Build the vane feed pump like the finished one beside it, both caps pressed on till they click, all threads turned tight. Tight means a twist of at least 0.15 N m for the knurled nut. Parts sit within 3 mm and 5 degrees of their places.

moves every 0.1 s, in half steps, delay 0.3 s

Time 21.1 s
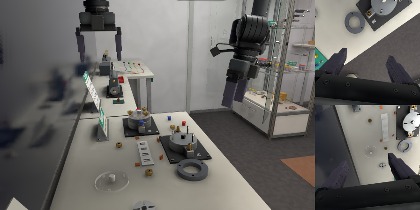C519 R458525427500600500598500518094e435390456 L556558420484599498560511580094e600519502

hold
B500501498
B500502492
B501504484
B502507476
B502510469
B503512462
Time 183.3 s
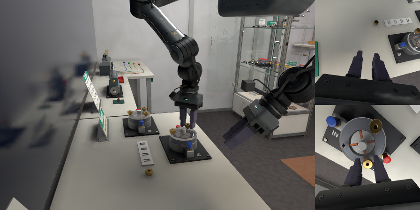C519 R528595460500600500403500526030e485480500 L545576391434574511517501599026e638474347

R500500500500390500500e500506504
R500500500500388500500e499500502
R500500500500388500500e499496497
R501500498500388500500e499502502
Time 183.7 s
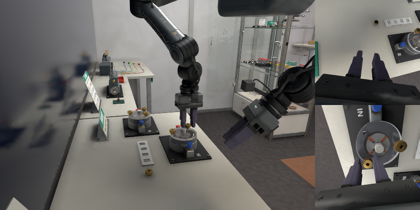C519 R528595460500600500417500445030e485480500 L545576390434574511517501599026e638474347

R500500500500388500500
R499500502500388500500
R498500499500388500500
R500500500500396500470
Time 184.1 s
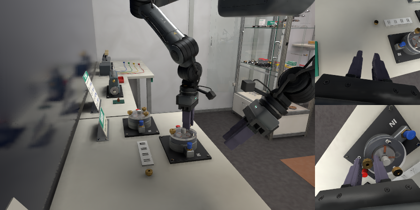C519 R529595460500600500477500403030e486478499 L546575391434574511517501599026e638474347

R502498501501436498500
hold
R500500500500498500500
hold
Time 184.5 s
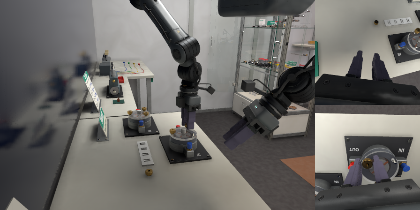C519 R529594460500600500545500411030e488471492 L545575390434574511517501599026e638474347

hold
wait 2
R500500500500548500500
R500502500500594500500
R500502500500610500500
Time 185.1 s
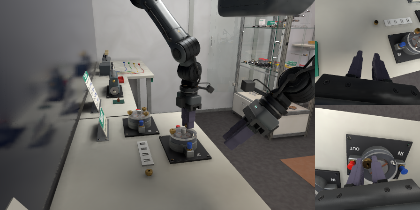C519 R528594460500600500542500409022e488471492 L545575391434574511517501599026e638474347

R500502500500612500500
R500502500500612500500
R500502500500612500500
R500502500500612500500
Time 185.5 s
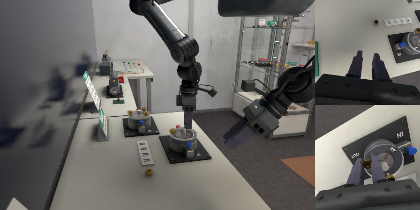C519 R528594459500600500471500404022e485479500 L545575390434574511517501599026e638474347

R500502500500612500500
R500502500500612500500
R500502500500610500500
R500502500500612500500
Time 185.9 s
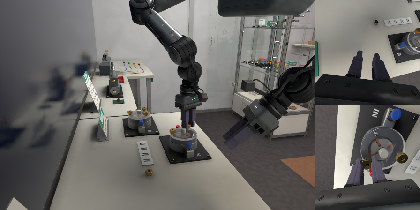C519 R528594459500600500408500460022e486488507 L545575390434574511517501599026e638474347

R500502500500612500500
R500502500500612500500
R500502500500612500500
R502502501500610500500e512526517
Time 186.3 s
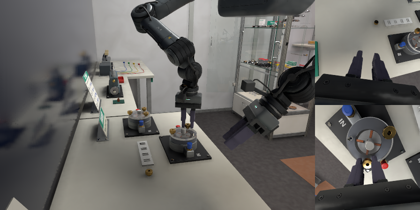C519 R528594459500600500415500552022e488496514 L545575391434574511517501599026e638474347

R502502501500612500500e505508504
R502502501500612500500e501500498
R502502501500612500500e501502498
R502502501500612500500e499500497
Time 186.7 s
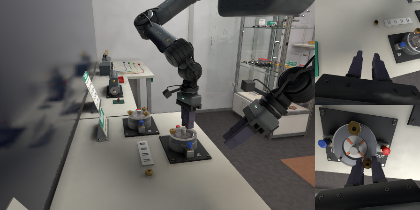C519 R528595460499600500483500599022e490501517 L545575390434574511517501599026e638474347

R503502499500612500500e502504501
R503502499500612500500e501500498
R501502498500612500500e501500498
R501502498500610500500e500500500
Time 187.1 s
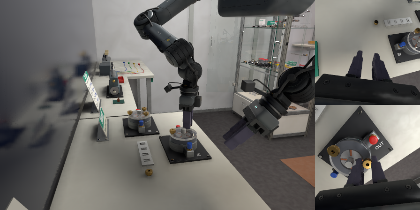C519 R528595460499600500555500584022e490501517 L545575391434574511517501599026e638474347

R501502498500612500500e499498497
R501502498500612500500e502502501
R501502498500612500500e500500500
R501502498500612500500e503506504
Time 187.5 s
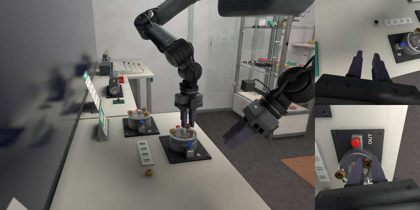C519 R528595460500600501599500514022e490501517 L545576391434574511517501599026e638474347

R501502498500606500500
R501502498500580500500
R501502498500550500500
R499502497500536500500e503506504
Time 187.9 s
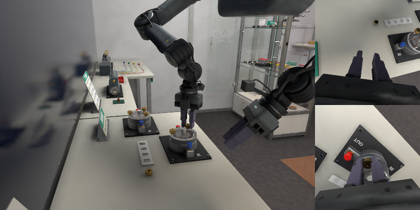C519 R528595460500600500577500436022e491503518 L545576391434574511517501599026e638474347

R498502499500534500500
R498502499500534500500
R502500496500534500500e531544524
R499502497500526500510e548562534
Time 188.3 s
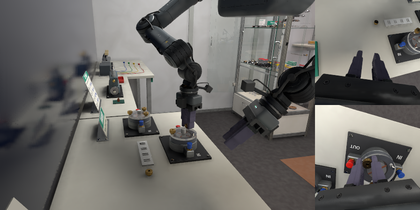C519 R528595460500600500551500414022e492505520 L546576391434574511517501599026e638474347

R498502499500512500507
hold
hold
hold
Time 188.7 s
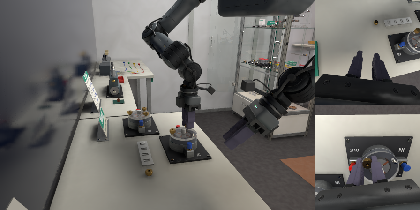C519 R528595460500600500534500406028e498513524 L546575390434574511517501599026e638474347

hold
hold
hold
R501498498500452500500e470462479
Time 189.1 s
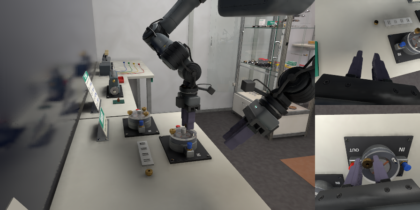C519 R528595460500600500535500406029e498513524 L545575391434574511517501599026e638474347

R503498499500406500500e446426456
R496498498500390500500e455432459
R499500502500388500500
R501500503500388500500e484466479
R502500501501388498500
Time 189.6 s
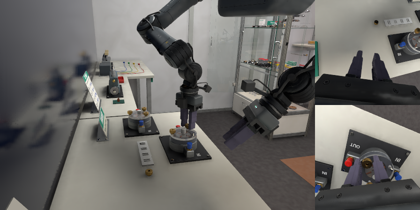C519 R528595459500600500586500448029e491502517 L545575390434574511517501599026e638474347

R499500497500388500500
R500500500500388500500
R500498500500390500500
R498498499500390500500
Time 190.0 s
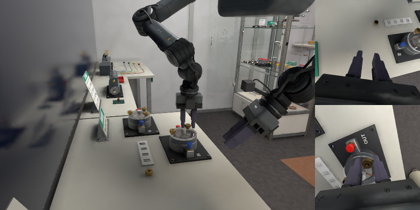C519 R528595459500600501598500521029e488496513 L545575390434574511517501599026e638474347

R500500500500388500500
R500500500500388500500
R500500500500388500500e494460471
R500500500500388500500
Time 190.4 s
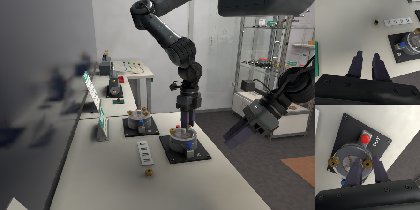C519 R528595460499600500549500587029e486489508 L545575390434574511517501599026e638474347

R500500500500390500500
R500498500501390498500e500476482
R500498500500388500500e498488495
R500500500500388500500e499494497
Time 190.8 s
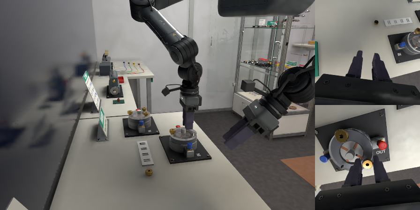C519 R528595460499600500466500594029e486481501 L545575390434574511517501599026e638474347

R500502500500388500500e499494497
R501500498500388500500e499500502
R500498500500388500500e497502505
R500500500500388500500e499500502
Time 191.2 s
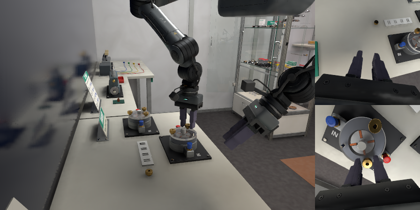C519 R528595460500600500404500526029e486479500 L545575390434574511517501599026e638474347

R500500500500390500500e500500500
R500500500500388500500e499500502
R500500500500388500500e499500502
R500500500500388500500e499496497
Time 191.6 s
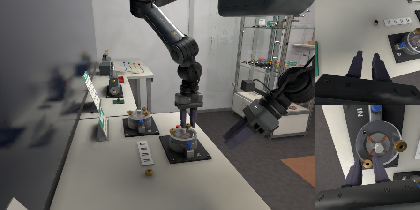C519 R528595459500600500411500454029e486479500 L545575391434574511517501599026e638474347

R500500500500388500500e500500500
R500500500500388500500
R500500500500390500500
R500500500500396500471
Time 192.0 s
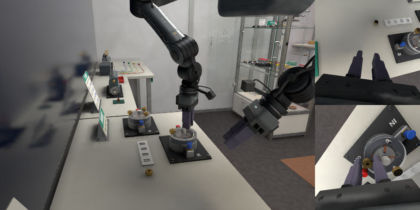C519 R528595460500600500477500403029e485479500 L546575391434574511517501599026e638474347

R500498500500436500500
R500498500501478498500
hold
R500500500500500500500
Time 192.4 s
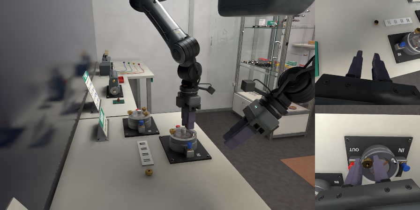C519 R528594459500600500545500411027e487473494 L545575390434574511517501599026e638474347

hold
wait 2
R500500500500548500500
R500500500500594500500
R500500500500608500500
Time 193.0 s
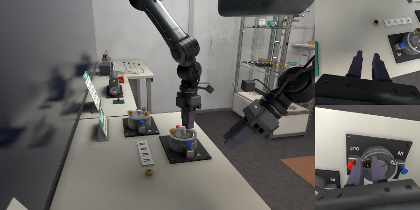C519 R528594460501600500542500409022e487473494 L545575390434574511517501599026e638474347

R500500500500610500500
R500500500500612500500
R500500500500610500500
R500500500500610500500
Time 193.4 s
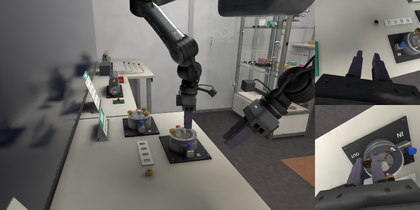C519 R528594460500600500471500404022e485481501 L545575390434574511517501599026e638474347

R500500500500610500500
R500500500500610500500
R500500500500610500500
R500500500500608500500
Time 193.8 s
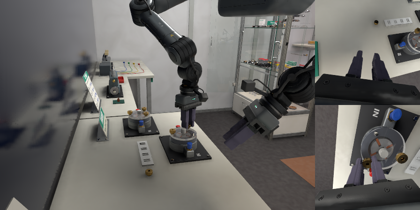C519 R528594460500600500405500468022e486489509 L546575390434574511517501599026e638474347

R500500500500610500500
R500500500500610500500
R500500500500610500500
R500500500500610500500e506516510
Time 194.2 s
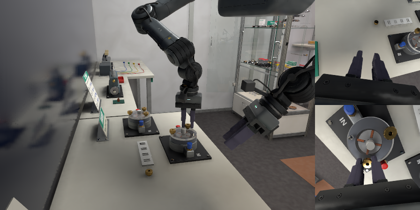C519 R528594460500600500408500540022e488497514 L545575390434574511517501599026e638474347

R500502500500610500500e501506503
R500502500500610500500e499498497
R500502500500610500500e501498498
R500502500500610500500e500500500
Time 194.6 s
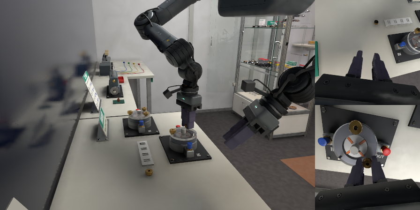C519 R528595460499600500468500595022e490501517 L545576391434574511517501599026e638474347

R500502500500612500500e499498497
R500502500500610500500e500502500
R500502500500610500500e499498497
R500502500500610500500e500502500
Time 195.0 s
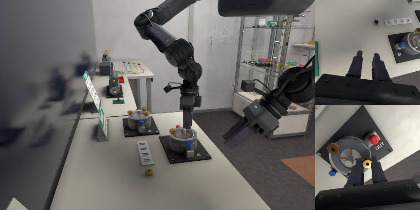C519 R528595460500600500550500587022e490501517 L545576391434574511517501599026e638474347

R500502500500610500500e500500500
R500502500500610500500e503504504
R500502500500610500500e502502501
R500502500500612500500
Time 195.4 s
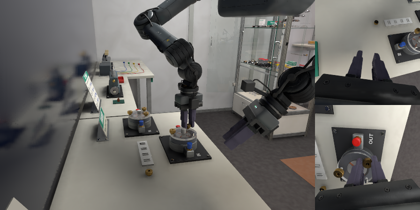C519 R528595460500600500598500521022e490501517 L545576391434574511517501599026e638474347

R500502500500610500500e513522515
R500502500500610500500
R500502500500604500500
R500502500500566500500
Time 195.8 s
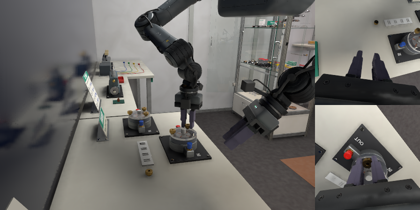C519 R528595460500600500581500441022e491503519 L545575391434574511517501599026e638474347

hold
hold
hold
R501500498500510500500e513520511
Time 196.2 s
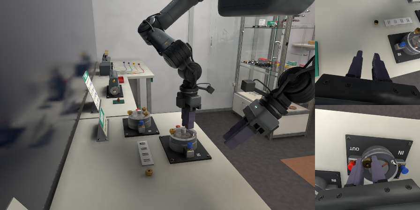C519 R528595460500600500543500410022e493507521 L545575391434574511517501599026e638474347

R501500498500518500500e535548524
R500500500500514500500e532540522
hold
hold
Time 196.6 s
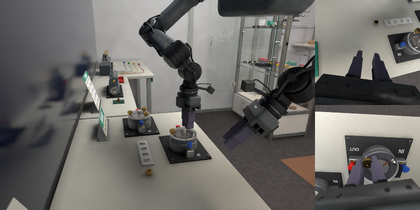C519 R528595460500600500537500407022e497512523 L545576391434574511517500599026e638474347

hold
R500502500500500500510
R500502500500500500508
hold
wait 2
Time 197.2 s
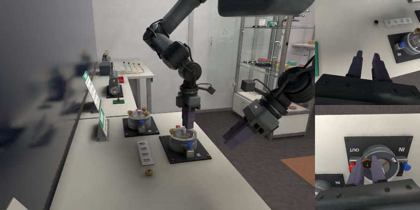C519 R528595460500600500535500406021e499514524 L545575391434574511517501599026e638474347

hold
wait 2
R500494500500486500500e489486495
R501486498500466500500e472466484
R499474497498442499500e452434466
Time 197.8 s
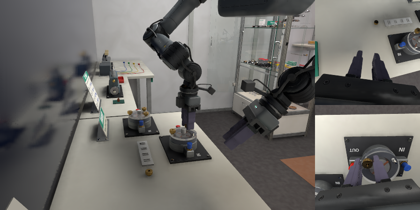C519 R528595460500600500535500406029e499514525 L545575391434574511517501599026e638474347

R499468502501420498500e437402450
R487466523507412495500e440390454
R475466543513412491500e453396469
R467472555520408492500e468414474
